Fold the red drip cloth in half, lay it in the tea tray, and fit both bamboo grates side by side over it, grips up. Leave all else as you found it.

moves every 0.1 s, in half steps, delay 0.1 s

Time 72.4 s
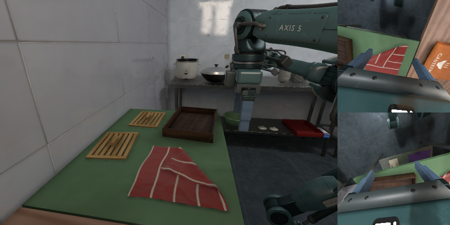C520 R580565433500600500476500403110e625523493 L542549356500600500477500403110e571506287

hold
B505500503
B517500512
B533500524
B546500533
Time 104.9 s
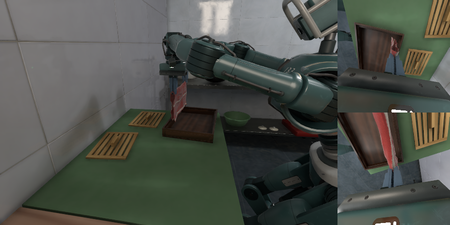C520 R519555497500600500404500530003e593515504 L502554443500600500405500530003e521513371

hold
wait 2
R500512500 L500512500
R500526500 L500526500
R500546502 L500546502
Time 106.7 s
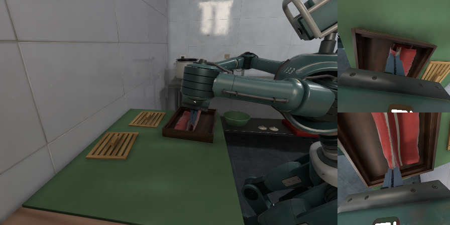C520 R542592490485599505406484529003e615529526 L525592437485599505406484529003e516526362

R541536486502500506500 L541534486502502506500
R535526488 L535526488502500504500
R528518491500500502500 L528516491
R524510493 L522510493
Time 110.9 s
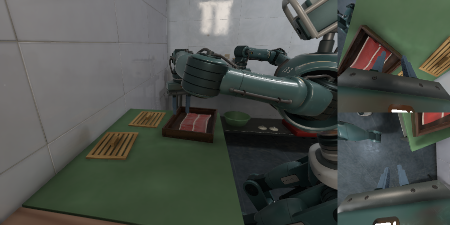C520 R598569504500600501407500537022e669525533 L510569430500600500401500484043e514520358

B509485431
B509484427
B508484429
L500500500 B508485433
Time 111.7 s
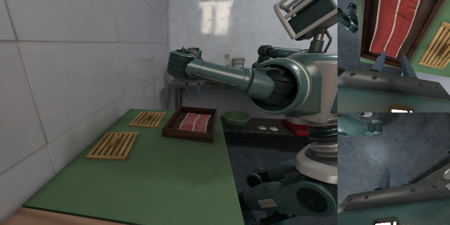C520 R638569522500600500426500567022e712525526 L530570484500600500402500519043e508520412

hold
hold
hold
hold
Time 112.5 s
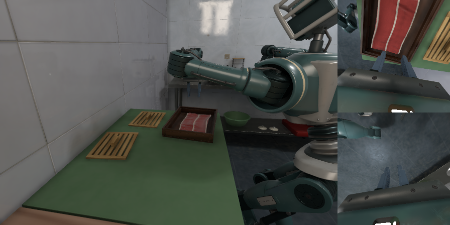C520 R641569523500600500428500569022e716525524 L529570487500600500402500522043e507520415

L426518500
L408522499
L400524501
L398524501e496512494
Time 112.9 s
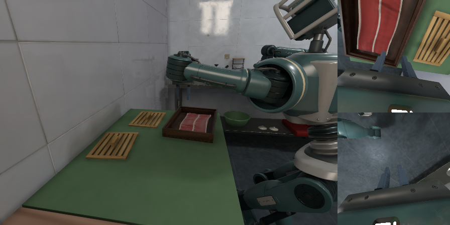C520 R641569523500600500428500569022e716525524 L514574487501600500402501522043e506523413

L398526501e498510500
L396526501e500512508
L396526501e501516518
L398530501500498502500e505516522
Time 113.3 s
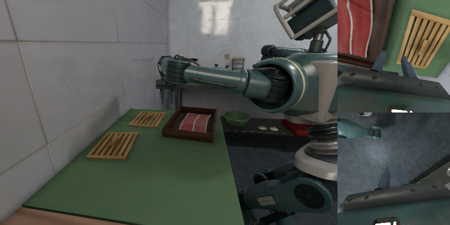C520 R641569523500600500428500569022e716525524 L492579487501600500402501522043e506526413

L402536501
L414544502500500502500
L428548500
L452542502
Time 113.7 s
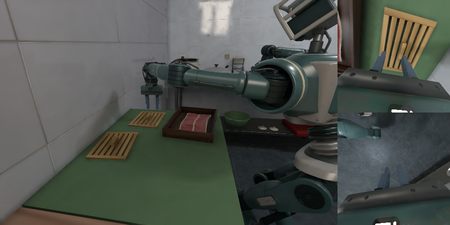C520 R641569523500600500428500569022e716525524 L471589487501600500402501521043e507532421

L472528503
L490512501
L496504500
hold
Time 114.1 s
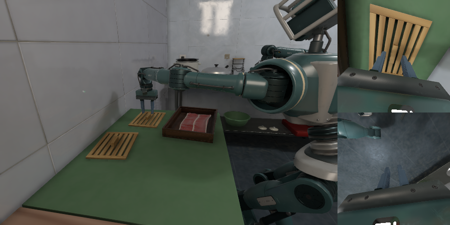C520 R641569523500600500428500569022e716525524 L467593487500600500402500521043e508534424

hold
L502512502500500500492
L500524502
L500532502
L500528502
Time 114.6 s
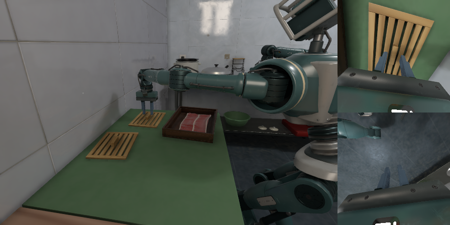C520 R641569523500600500428500569022e716525524 L467596487500600500402500521035e509536424

L502518500
hold
L500500500
L500500500500500500466
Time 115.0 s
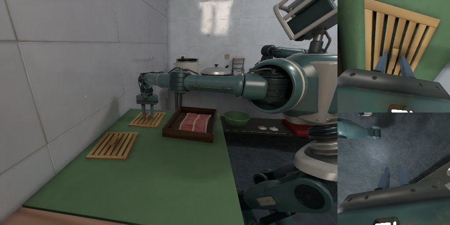C520 R641569523500600500428500569022e716525524 L467599487500600500402500521035e509538424

L500500500
hold
hold
hold
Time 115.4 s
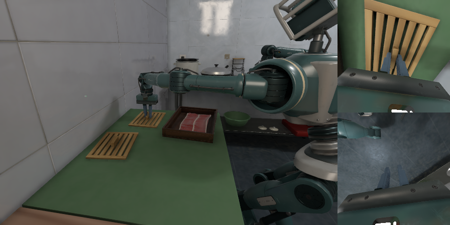C520 R641569523500600500428500569022e716525524 L467599487500600500402500521014e509538424

hold
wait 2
L500486500
L500470500
L500442502
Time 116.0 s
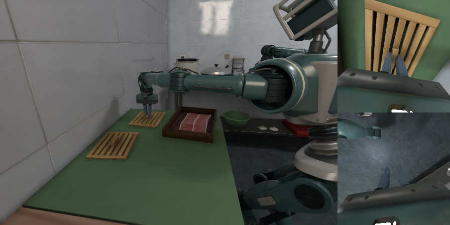C520 R641569523500600500428500569022e716525524 L467596487500600500402500521013e508536424

L506424500500498500500e500460494
L524432499500486500500
L544454496498472500500
L552482493498464500500
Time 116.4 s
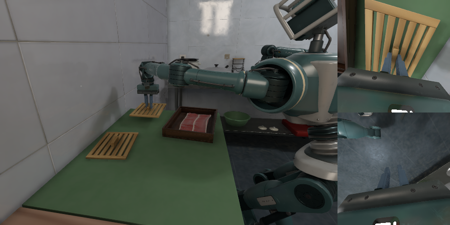C520 R641569523500600500428500569022e716525524 L472583487500600499401500511013e508529421

L556494495500462500500
L554500495500462500500
L554500497498462500500
L554500497498462500500
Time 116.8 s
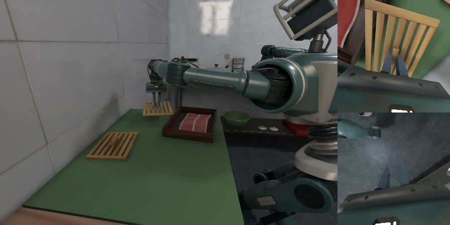C520 R641569523500600500428500569022e716525524 L484583486500600498401499483013e506528415

L552500497498462500500e499488486
L552500495498462500500
L552500497498462500500
L550502497498462500500
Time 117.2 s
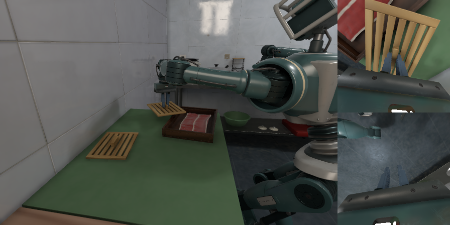C520 R641569523500600500428500569022e716525524 L493583485500600497408499460013e506527413

L550500497500462500500
L550498495500462500500
L552498495498462500500
L552500497498462500500
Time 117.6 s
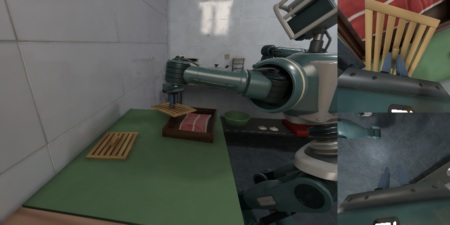C520 R641569523500600500428500569022e716525524 L504583484500600496423498436013e505527411

L552500497498464500500
L552500497498464500500e502490502
L554500497498462500500e504486506
L556500495498462500500
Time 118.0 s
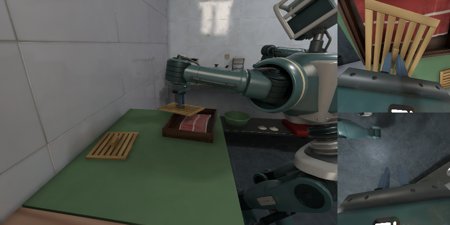C520 R641569523500600500428500569022e716524524 L515583484501600495443497418013e506526412

L556502495500464500500
L560504495500468500500
L560508497498474500500
L548508496498484500500
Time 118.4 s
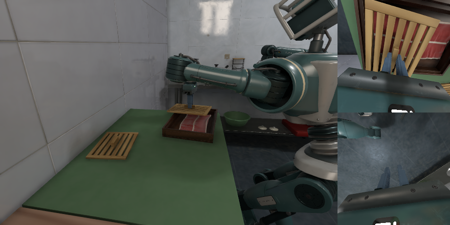C520 R641569523500600500428500569022e716525524 L529584483502600494467495406013e506524414

L534508498500492500500
L518504499
hold
hold
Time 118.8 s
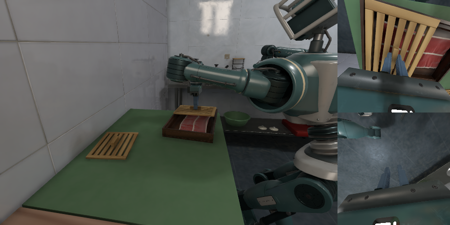C520 R641569523500600500428500569022e716525524 L534585483502600494470495405013e507524415

hold
L504500502
L506504506
L506508508498498500500
L502508506
L498506504500500500500
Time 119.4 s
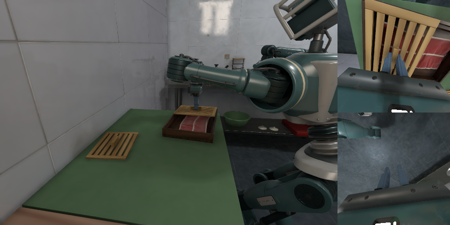C520 R641569523500600500428500569022e716525524 L535586484502600494470495405013e507525417

L496504506
L496504506502500500500
L498506506502500500500
L500510504506500500500
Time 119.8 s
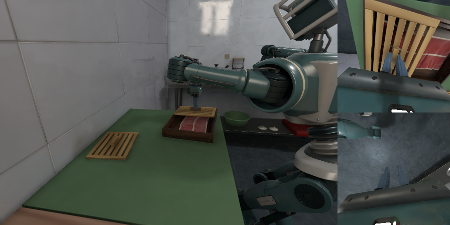C520 R641569523500600500428500569022e716525524 L534588485502600494471495405013e507525418

L500514502508500502500
L502516502508500502500
L502512502506502502500
L502508502504502500500
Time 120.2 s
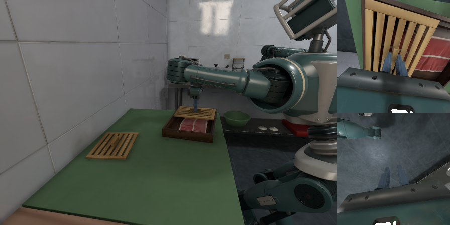C520 R641569523500600500428500569022e716525524 L534590485500600499471499404013e506527416

hold
hold
L502504502500500500511
hold
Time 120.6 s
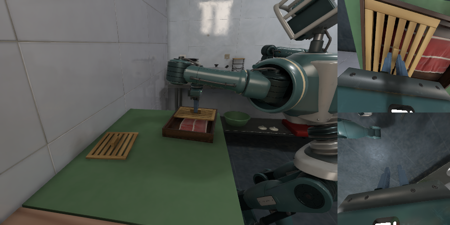C520 R641569523500600500428500569022e716525524 L534591485500600500471500404014e506527416

L500502502
hold
L498498500502500500518
L500488500
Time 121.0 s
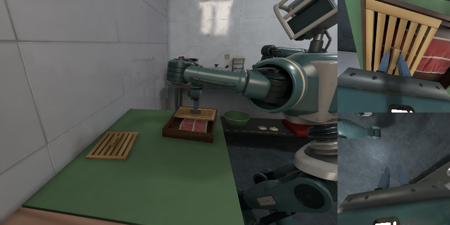C520 R641569523500600500428500569022e716525524 L534591485500600500471500404028e506527416

L496474498500502500500
L481460487500508500500
L461454474500516500500e494480460
L438470457500526500500
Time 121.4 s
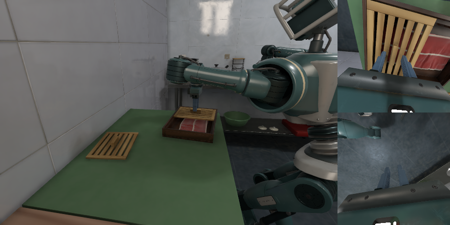C520 R641569523500600500428500569022e716525524 L533586484500600500468500405042e506525413

L419488446500534500500
L411500439500536500500
L411502439498538500500
L413502442498538502500
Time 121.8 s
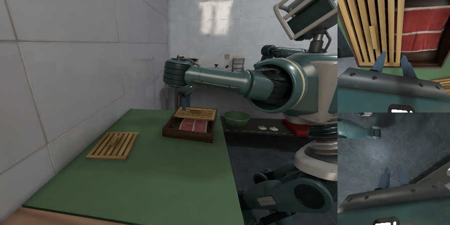C520 R641569523500600500428500569022e716525524 L517582473501600501448501414042e504526399

L415502442500538502500e501510436
L415502442500538502500e505504442
L415502442500538500500
L415500444500538500500
